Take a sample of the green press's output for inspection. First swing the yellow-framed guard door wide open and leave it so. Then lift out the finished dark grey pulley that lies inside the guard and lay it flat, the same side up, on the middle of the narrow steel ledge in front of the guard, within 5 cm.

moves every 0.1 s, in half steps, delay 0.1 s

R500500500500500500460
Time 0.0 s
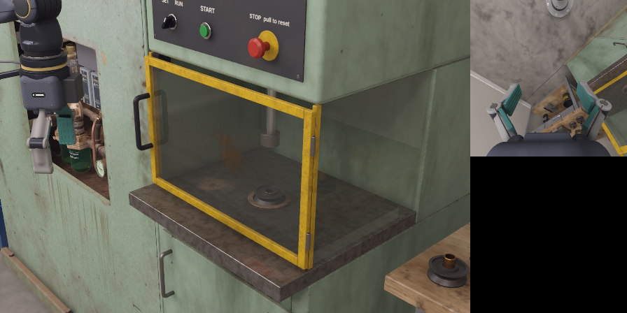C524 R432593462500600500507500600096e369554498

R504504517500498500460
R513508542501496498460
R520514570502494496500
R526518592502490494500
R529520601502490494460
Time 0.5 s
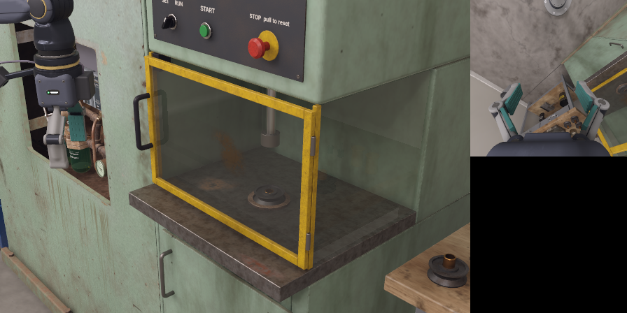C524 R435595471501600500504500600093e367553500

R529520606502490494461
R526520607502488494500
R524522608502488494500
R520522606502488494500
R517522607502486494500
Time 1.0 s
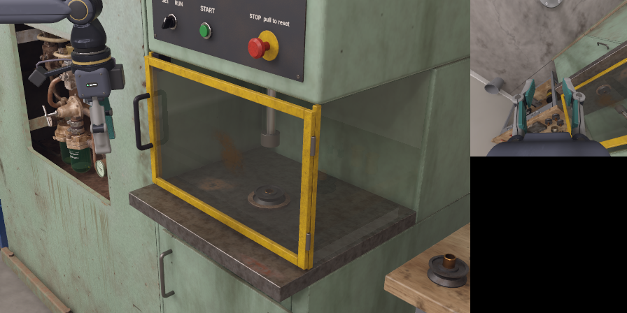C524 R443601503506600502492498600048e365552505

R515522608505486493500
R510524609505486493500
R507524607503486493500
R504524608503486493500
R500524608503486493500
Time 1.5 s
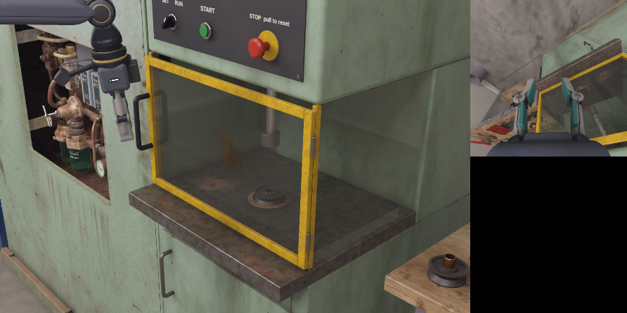C524 R446608533512599505479497598048e367553509

R495524609503484493500
R491524609504484491500
R487524607506484492500
R483526606505482493500
R479526606503482493500
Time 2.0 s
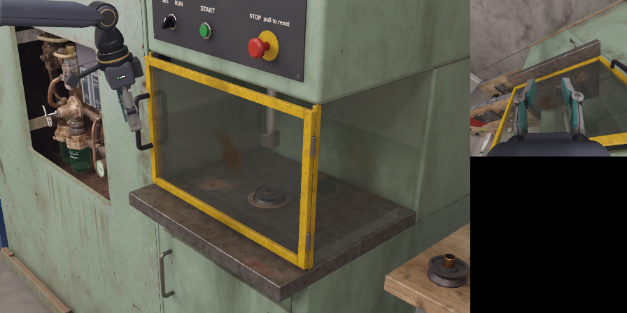C524 R443615563518598510464497593048e371554514

R473526606504482491500
R470526602504482491500
R465526603504480491500
R462524601504480491500
R456524599504480491500
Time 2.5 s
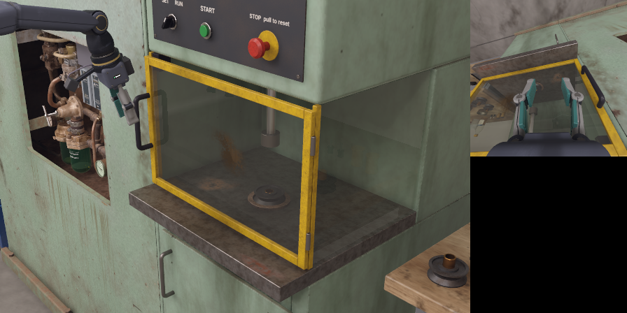C524 R435622592523596516448498585048e377557522

R455526596504482491500
R470532592505484493500
R492536586504486495500
R514538573502490494500
R531538559
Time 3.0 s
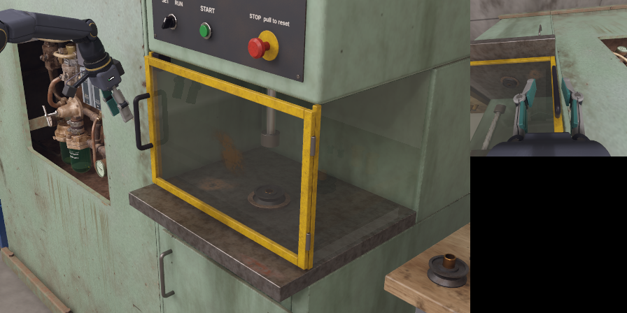C524 R428630617526594522436500576048e382563535

R540536545
R540530534
R531520520
R514508508
hold
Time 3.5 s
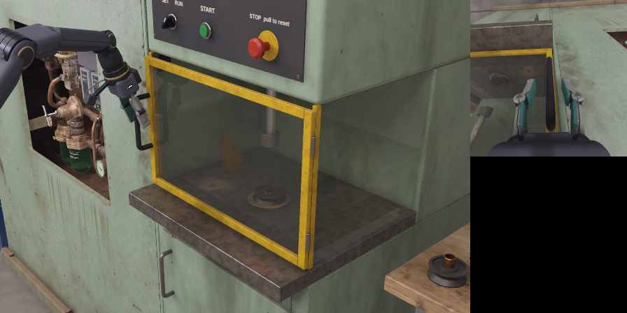C524 R436638627527593523435500576048e390573547

hold
R501500498500500500460
R501500498500500500460
R498500499500500500460
hold
R500500500
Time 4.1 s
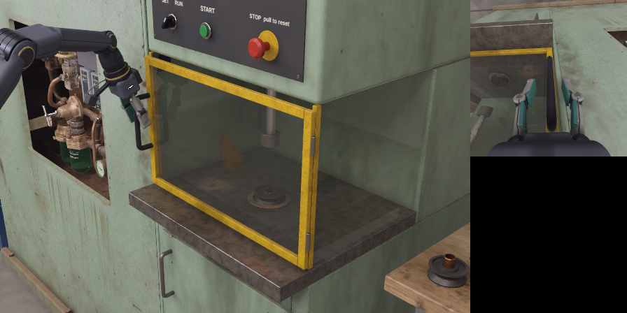C524 R436638627527593523435500576047e391573547

R500500500500500500460
R500500500500500500464
hold
hold
R506500496500500500500
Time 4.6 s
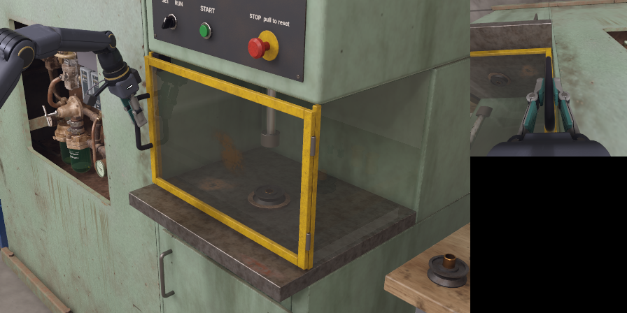C524 R436638627527593524435500576014e390573547

hold
hold
hold
R495500487498498499500
R480500474498494499500
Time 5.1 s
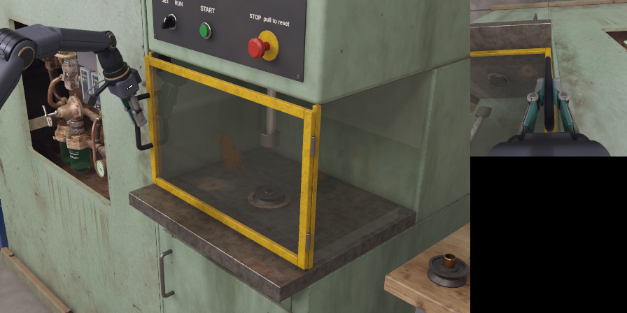C524 R436638627527593524434499576014e391573547

R465500459498488499500
R453500443498484499500
R447500430498482499500
R444500422497482501500
R446500418497482501500
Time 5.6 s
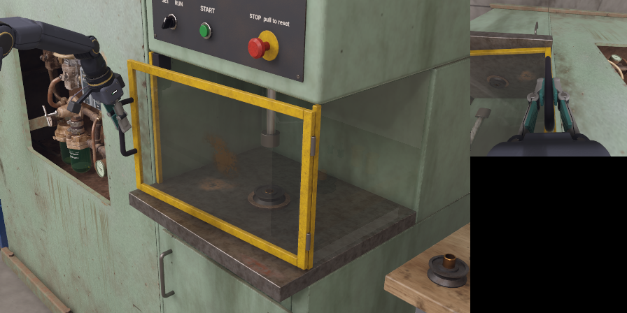C524 R426638616524593528426499567014e384563534

R447498415497482501500
R452498414498482499500
R457498417498482499500
R465498429496486498500
R476498444496490498500
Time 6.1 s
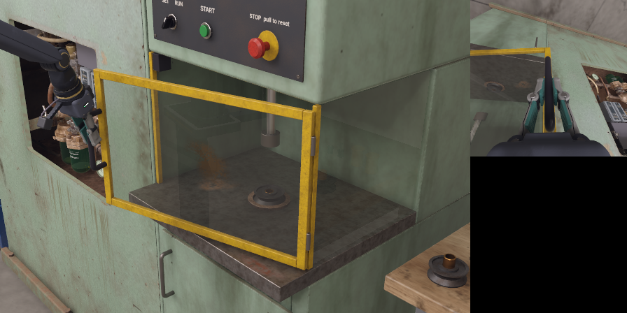C524 R411638593518593532414499552014e367553517

R486498466
R495498485498498499500
hold
hold
R502498501498502499520
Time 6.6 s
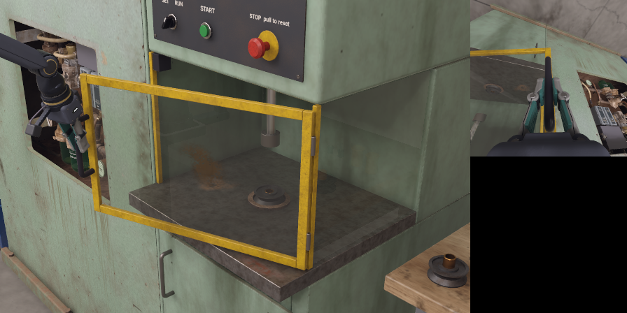C524 R407638586516593532412499547013e358551514

hold
hold
hold
hold
R501500498
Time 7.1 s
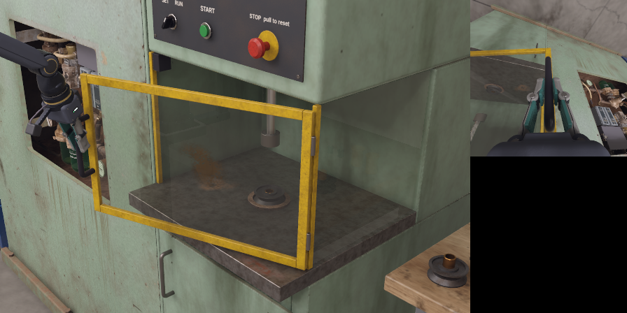C524 R408638586517593532412500547017e358552514

hold
hold
hold
R498484499500498500500
R499458497
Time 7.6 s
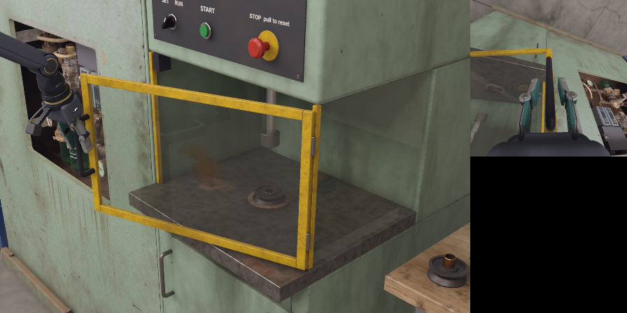C524 R408638585517593531412500547034e358552514

R501430498497498501500
R502408496
R502396496497498501500
R500394496497498503500
R503394497497498503500
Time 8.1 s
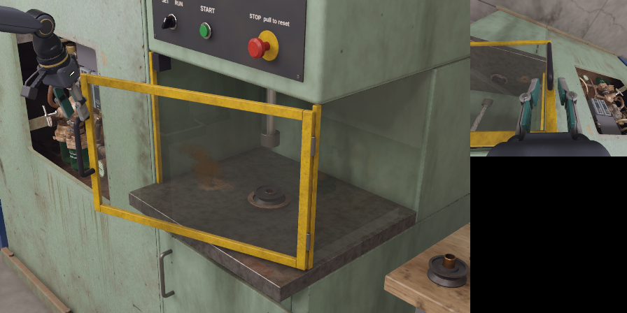C524 R408615584516594530411500546034e350551512

R508394501497498501500
R523408518495496502500
R546428541495492502500
R566456559495492502500
R577482570495494502500e642544560
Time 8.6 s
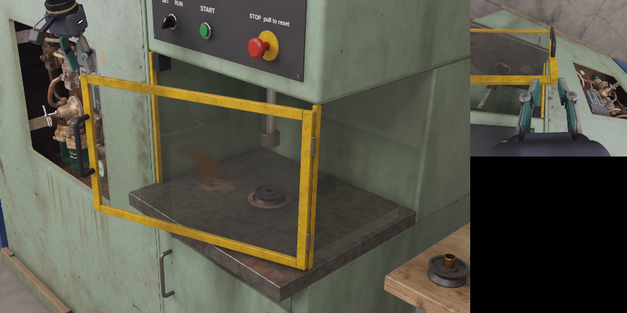C524 R415590590513596527409500541034e361552515

R579516560494492504500
R577548535491490505500
R562564498488490503500
R544566462488490503500
R528548440490490502500
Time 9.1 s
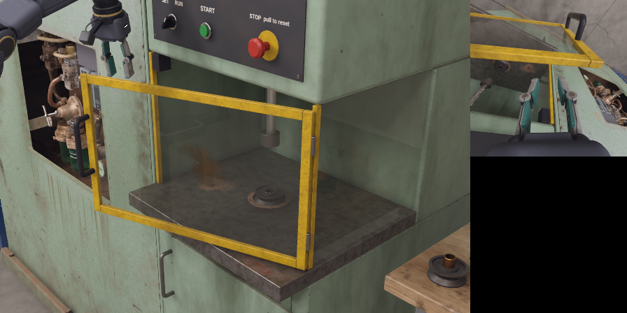C524 R433599597507598518406500534034e389563528

R514522430493492501500
R507506427493492501500
R506502424493492501500
R505500422495490502500
R505500415493488501500
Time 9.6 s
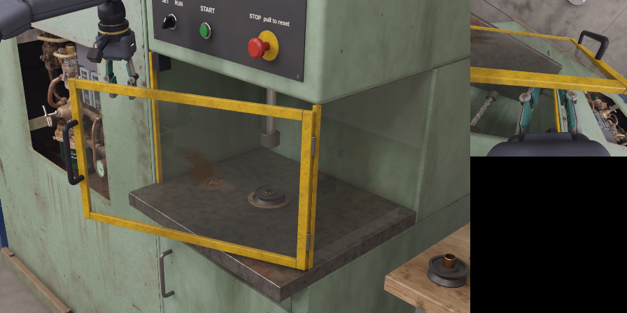C524 R437604578504599512403500525034e386559517

R504500408490486502500
R504500399488482503500
R504500393486480503500
R505500391484478502500
R509498391485478500500
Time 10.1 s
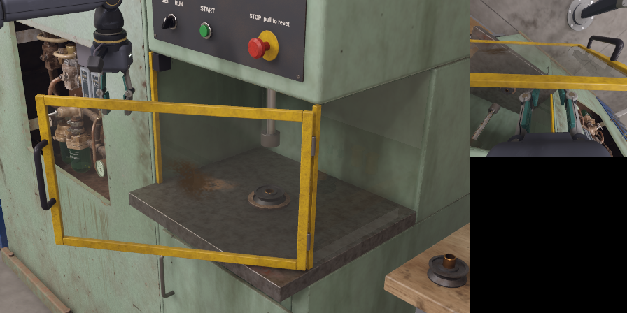C524 R438604551500600503400500510034e376555509

R514498391485478500500
R517500392483476499500
R521502394483476499500
R527500394484476497500
R531498396484474497500
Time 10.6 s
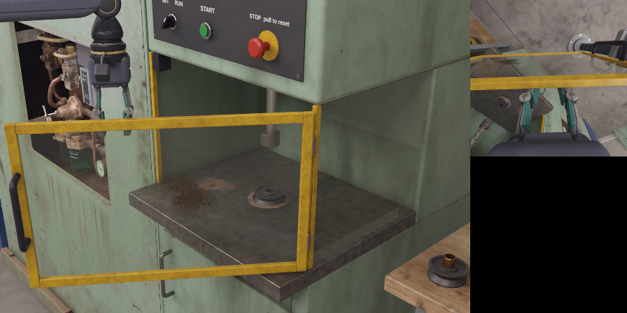C524 R443604521502599489401500487034e371554505

R534498395484474497500
R537500396484476496500e511506474
R544500401483476495500
R546500407483476495500
R547500414485476494500
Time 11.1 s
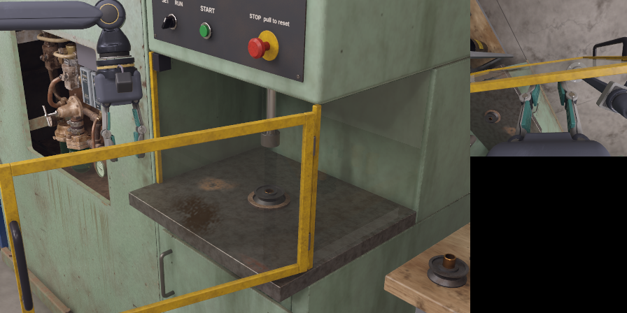C524 R453604493509596475407500464034e373555499

R550500419488478493500
R548500427488480493500
R547500435488482493500
R546498443490482493500
R543498449492484494500
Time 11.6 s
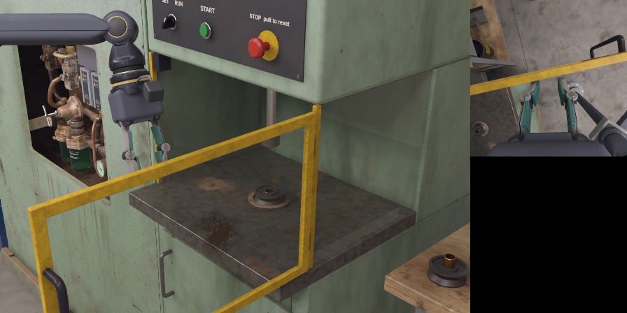C524 R466604472520592468415500447034e380558492

R542500457492486492500
R540500463494488493500
R536500465493488495500
R533500468493490495500
R524500480495492496500
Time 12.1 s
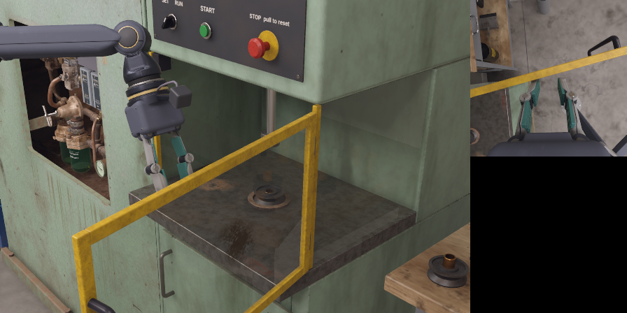C524 R477604460529589465423500436034e386562487

hold
hold
R500500500
R499502506501500498540
R499510528500494496540
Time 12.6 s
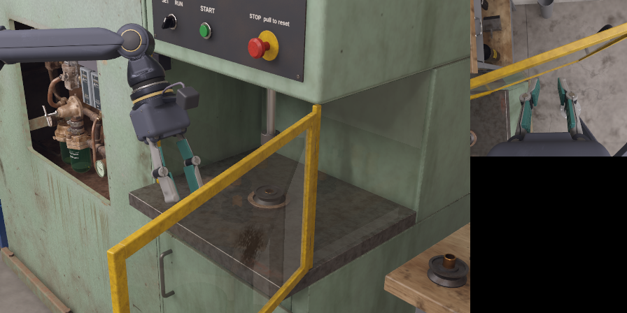C524 R479604459531588464424500434034e388563486

R499520554498488495540
R498530575497486492540
R499534591498482490540
R499536600498480488540
R497538599498480488540
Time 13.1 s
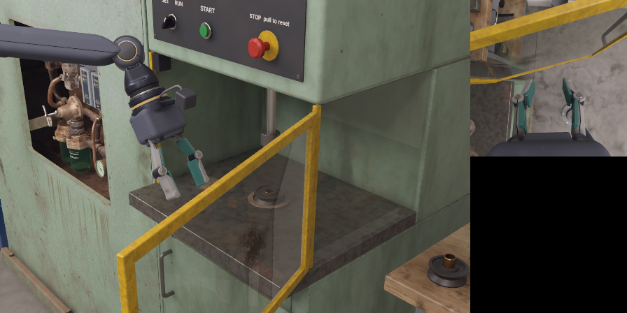C524 R479610474540585466432503426051e381559491

R497538599498480488536
R498536597498480490500
R499536600498480490500
R497538599498480488500
R497538599498480488500
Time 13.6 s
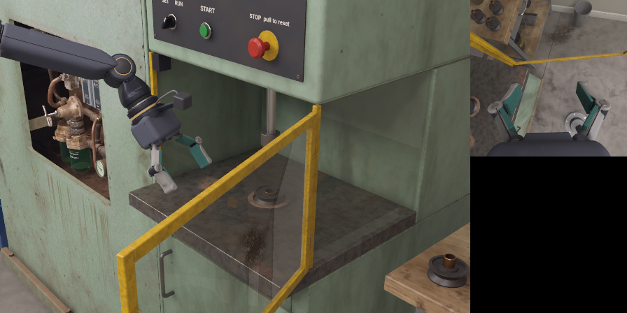C524 R478622505556579474450508414096e377556499

R498536597498480488500e515504515
R498538597498480488500
R499538600498480488500
R497538599498482490500
R498536597498480490500
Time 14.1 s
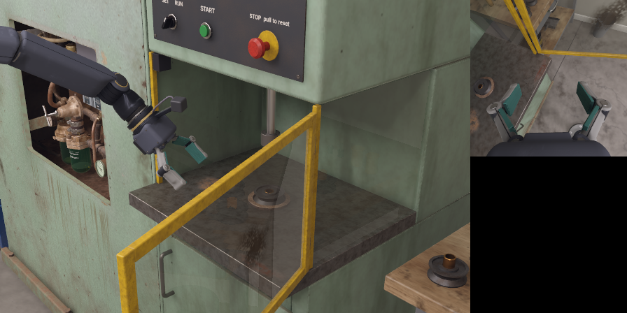C524 R478632532568571484468510406096e382557505

R498536597498480488500
R497538599498480488500
R497538599497480488500
R497536599497480488500
R500536598498480488500e547536537
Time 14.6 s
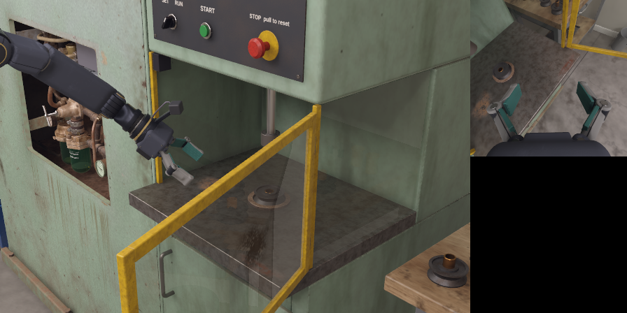C524 R477642559578563495487509401096e392563514

R505540596498480488500e549542538
R512544594497478488500e548548544
R520546591497478488500e548554546
R531550585497478488500e549562543
R542554576497478488500
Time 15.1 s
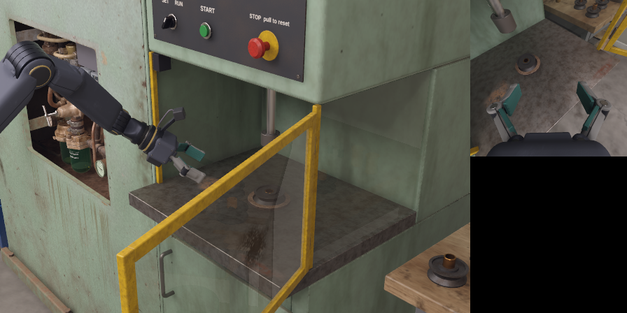C524 R480654585584554509507506400096e405575527

R553556566498478488500
R563558557498478488500
R570558545497478488500
R568552535498480488500
R556540522499486491500
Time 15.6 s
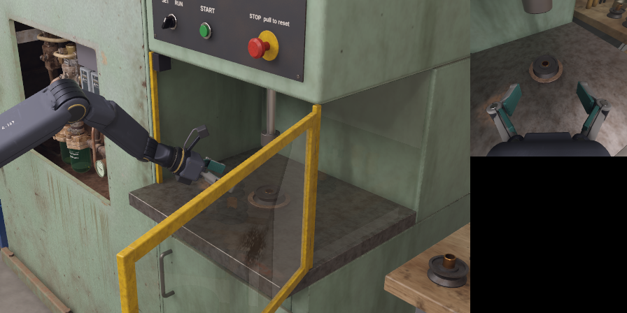C524 R496670602586545525527501404096e417596537

R539526510498492495500
R521512502499496497500
R507502499
hold
hold
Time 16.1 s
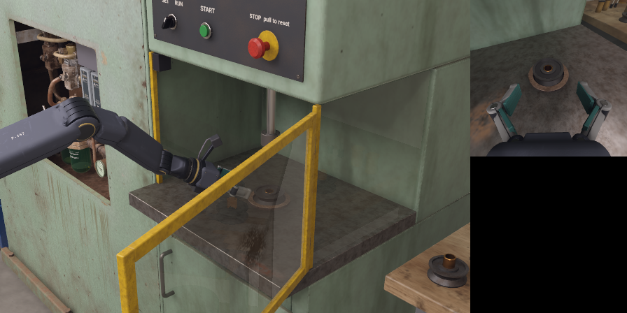C524 R503675604586542529532500405096e421606539

hold
R517506505
R536514513
R549522517
R558524518
R555524519
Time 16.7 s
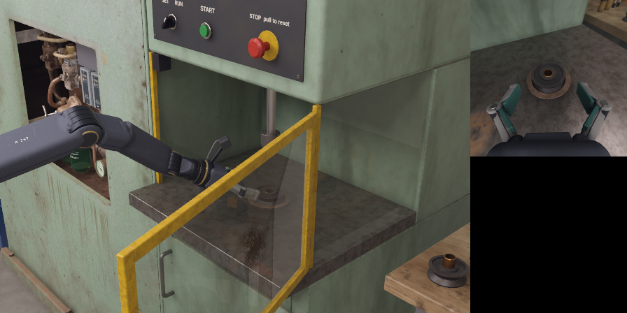C524 R510678606586542529532500405096e422613542

R550520515
R540514513
R530510511
R518506508
hold
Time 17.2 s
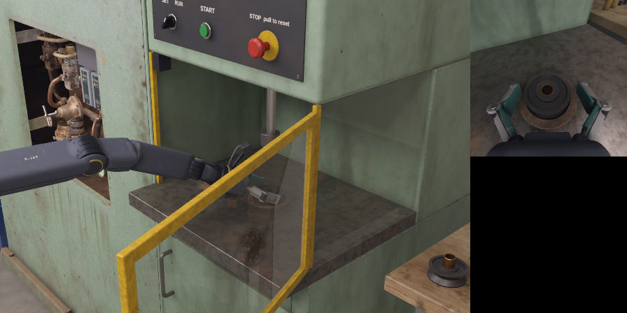C524 R522683610586543529532500405096e421631549

hold
hold
R501500498500500500460
R501500498500500500460
R500500500500500500460
hold
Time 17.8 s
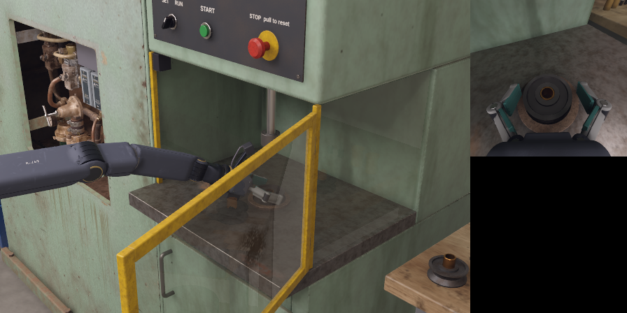C524 R523683611586542529532500405096e420634549

R500500500500500500460
R500500500500500500460
R501500498500500500460
R501500498500500500490
R501500498500500500490
